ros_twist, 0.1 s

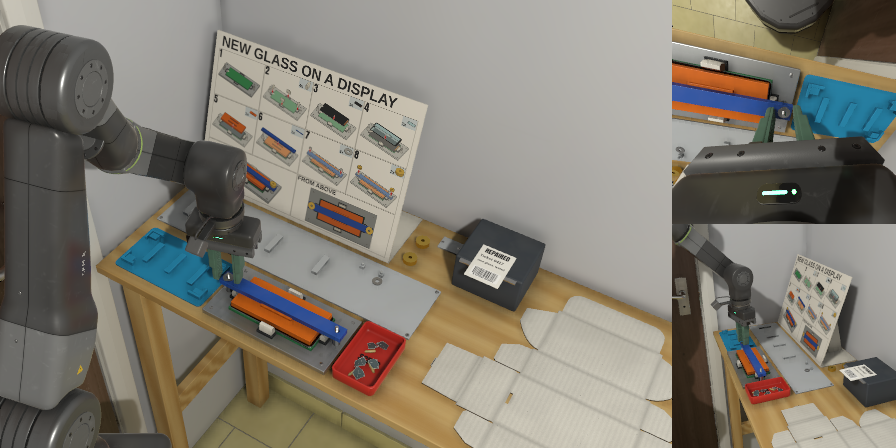R 427 -200 48, 0 0 -100, 27 96 0, 25. Camera -493 -339 1051, 72 -3 -69, -2 -100 2

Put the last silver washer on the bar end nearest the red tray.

twist: {linear: {x: 0.000, y: 0.000, z: 0.037}, angular: {x: 0.00, y: 0.00, z: 0.00}}
gripper: {position: 0.031}
